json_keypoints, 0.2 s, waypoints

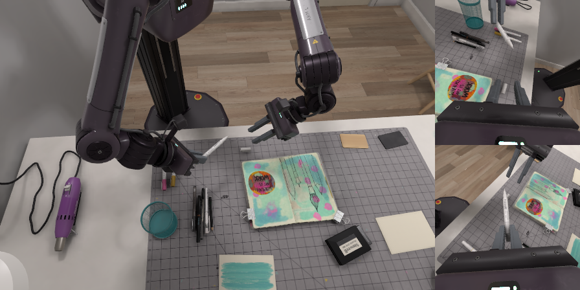R 447 -314 129, 26 58 -77, 96 -14 22, 10. L 513 -142 106, -45 -53 -72, -82 57 9, 29. Camera 656 -494 718, -30 36 -88, 76 65 1
{"right": {"points": [414.9, -383.3, 221.0, 432.0, -311.5, 125.2, 461.1, -315.8, 131.9]}, "left": {"points": [566.4, -78.9, 192.5, 492.6, -128.6, 108.3, 532.6, -156.4, 103.8]}}

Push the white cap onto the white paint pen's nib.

{"right": {"points": [414.9, -383.1, 221.3, 437.0, -312.0, 126.6, 456.2, -314.9, 131.0]}, "left": {"points": [566.5, -86.3, 190.6, 498.2, -124.5, 96.4, 535.6, -156.2, 94.9]}}
